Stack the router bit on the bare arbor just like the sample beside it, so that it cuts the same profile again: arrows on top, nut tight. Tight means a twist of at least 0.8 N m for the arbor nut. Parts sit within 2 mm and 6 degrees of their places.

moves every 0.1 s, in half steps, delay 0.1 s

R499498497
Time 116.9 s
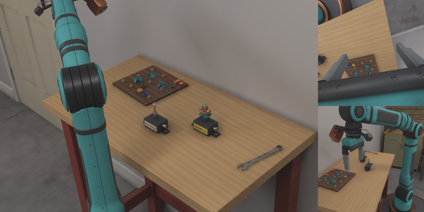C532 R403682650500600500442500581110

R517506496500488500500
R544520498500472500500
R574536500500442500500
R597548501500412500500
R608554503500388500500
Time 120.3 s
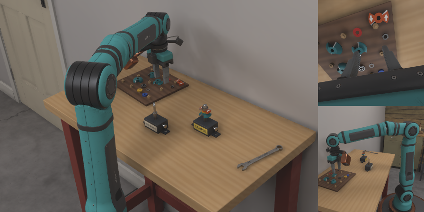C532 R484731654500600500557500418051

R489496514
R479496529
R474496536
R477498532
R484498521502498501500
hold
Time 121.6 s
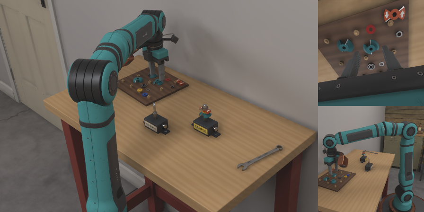C532 R480731660499600500558500418051

R499526497
R499528497
R501524498
R499520497
hold
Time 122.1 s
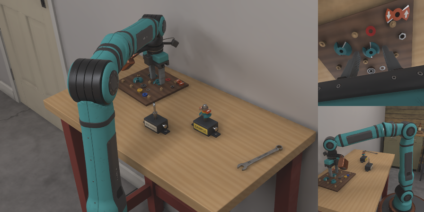C532 R480736660499600500558500418051

R499504497
hold
R499498497501500498460
R499498497501500498460
R499498497500500500460
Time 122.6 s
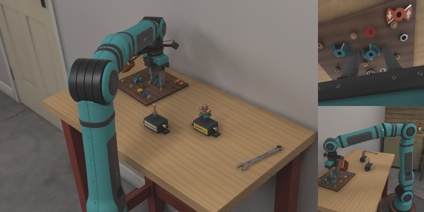C532 R480737660500600500558500418041

hold
hold
hold
R499474487
R500450471500502500500
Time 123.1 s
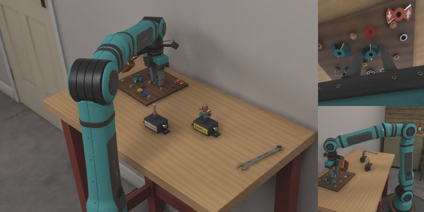C532 R480737660500600500558500418039

R498428437501506498500
R497420405501510498500
R496424378500514500500
R495430364500516500500
R496440355500518500500
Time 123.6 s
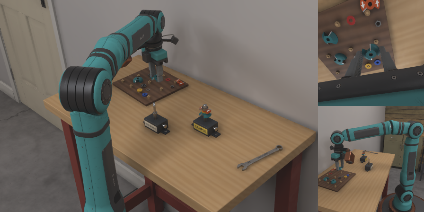C532 R479725645500600501553501415039

R495448349500518500500
R494454348498518499500
R495458346498518499500
R495464346497518501500
R495470346499520502500
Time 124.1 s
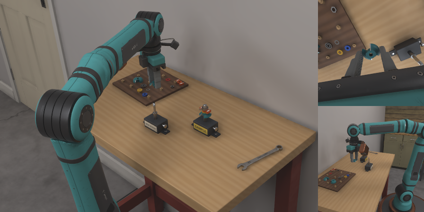C532 R479715617500600501543501410039

R495478354500518500500
R493486367500516500500
R495498394498510499500
R496508426
R498510456
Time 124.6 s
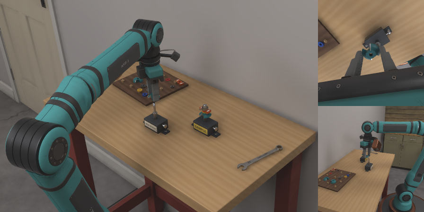C532 R478712591500600501533501406039

hold
hold
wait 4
R497500501
hold
hold
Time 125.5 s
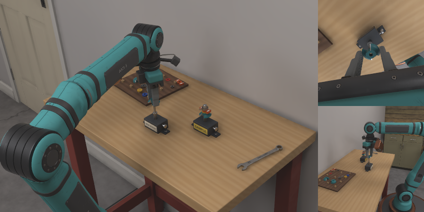C532 R478714587500600500533500406039

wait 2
R499498502
R501500503
R501504503
R500510500
R498512499
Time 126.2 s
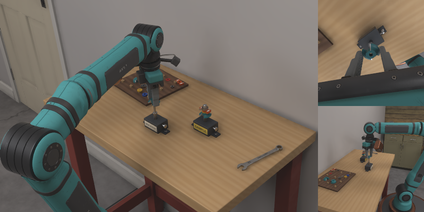C532 R478714588500600500533500406039

R498514499
R498514499
R498514499
R498514499
R500514500
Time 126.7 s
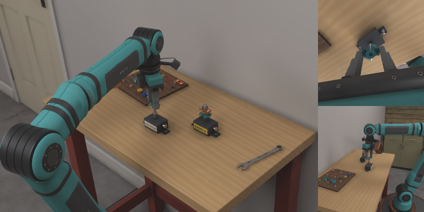C532 R478717588500600500533500406039

R500514500
R500514500
R498514499
R498514499
R498514499
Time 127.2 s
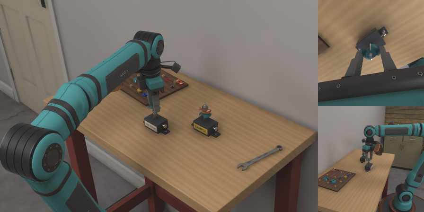C532 R478720588500600500533500406039

R498514499
R498514499
R498514499
R498514499
R498510499
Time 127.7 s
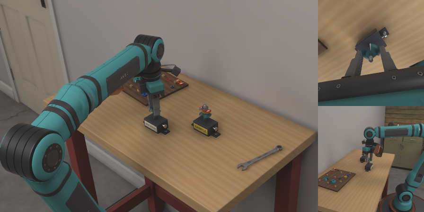C532 R478724588500600500533500406039

R500506500
hold
hold
R498498499
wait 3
R498498499500500500511
hold
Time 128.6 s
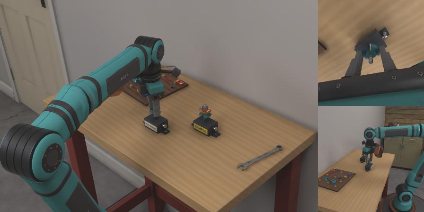C532 R478724588500600500533500406043

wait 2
R500494500
R499472502
R498446506
R493416522
R488400540
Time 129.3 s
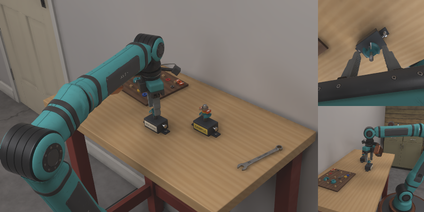C532 R478721588500600500533500406050

R479410570500502500500
R471434596500504500480
R465470620500506500500
R461502634500506500500
R459532640500506500500
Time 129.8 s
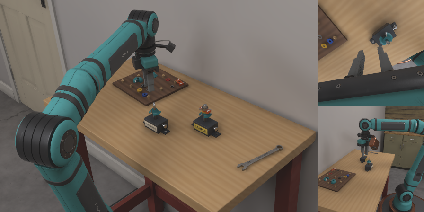C532 R474706601500600500531500405030

R459552638502506501500
R461568634502506501500
R462578628502506501500
R464584618502506501500
R468584605
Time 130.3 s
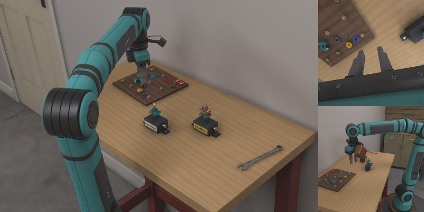C532 R467716628500600500527500404030

R475576579502504501500
R482562553
R490540527
R495520511
hold
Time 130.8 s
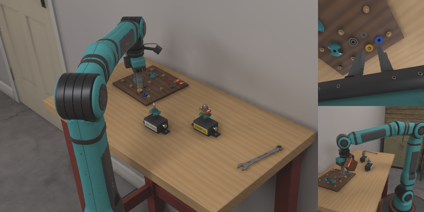C532 R462730643500600500525500403030

hold
hold
R499498497
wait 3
R500496496
hold
hold
R499504497
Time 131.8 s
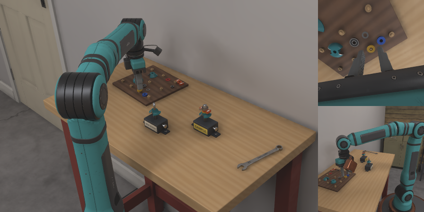C532 R462731644500600500525500403030

R499512497
R499518497
R499520497
R499518497
R499514497
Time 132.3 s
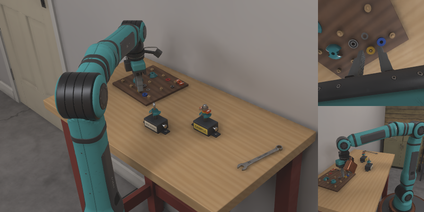C532 R462733644500600500525500403030

hold
hold
hold
R499498497500500500470
hold
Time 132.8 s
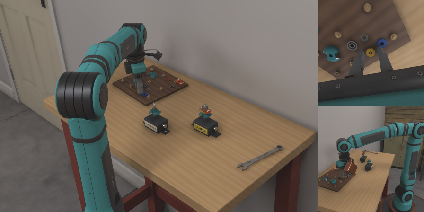C532 R462735644500600500525500403030

hold
hold
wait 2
R501472491
R506448480
R513424451
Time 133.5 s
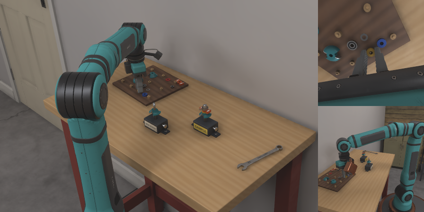C532 R462734644500600500525500403018

R522416419501502498500
R529420390
R533426371500504500500
R537438362500504500500
R538448357498506499500
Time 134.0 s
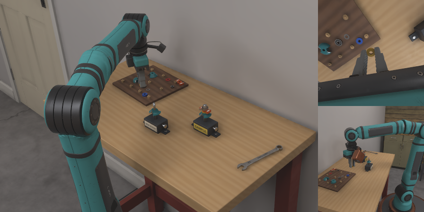C532 R467719626500600501523501403018

R540458354
R540464354498504499500
R536476359498504499500
R533486371498504499500
R526500398498504499500
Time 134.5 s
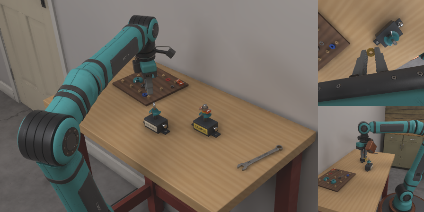C532 R475712599500600501521501402018

R518510428
R510512459
hold
hold
hold
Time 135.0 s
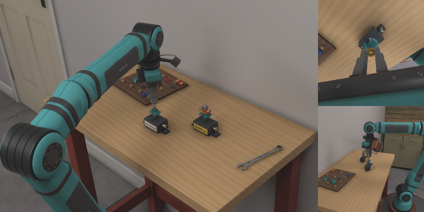C532 R478713588500600500519500402018

hold
hold
hold
R498500499
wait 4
R497500501
R497502501
R497506501
R498510499
R498512499
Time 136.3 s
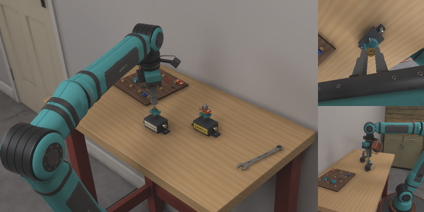C532 R478714588500600500519500402018

R498514499
R498514499
R498514499
R498514499
R498514499
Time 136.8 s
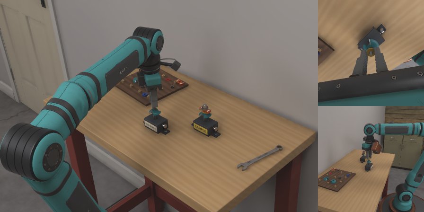C532 R478717588500600500519500402018

R498514499
R498514499
R498514499
R498512499500500500533
R500508500
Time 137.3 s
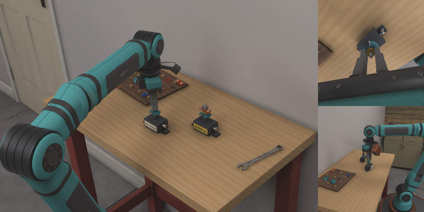C532 R478720588500600500519500402018

hold
hold
hold
hold
R499468502
R502438508
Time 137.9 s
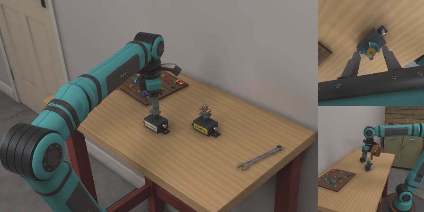C532 R478721588500600500519500402051

R510418533
R517418561
R530440601
R542468630
R549498649
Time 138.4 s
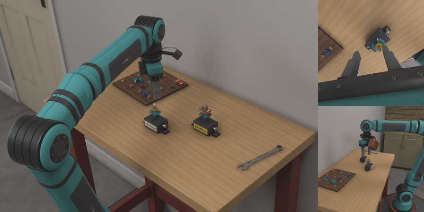C532 R480709595500600500519500402051

R551520657500502500500
R549538656
R549550653
R548560650
R547566647
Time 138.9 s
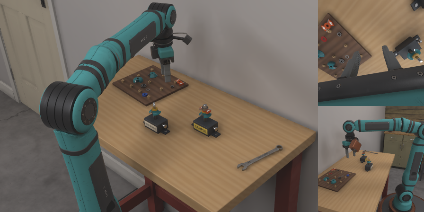C532 R490712625500600499518499402051

R546570639
R540574626503502499500
R531568599
R522558569
R511538538
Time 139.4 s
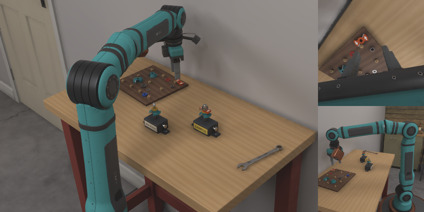C532 R499726652500600499518499402051

hold
R502506504
hold
hold
hold
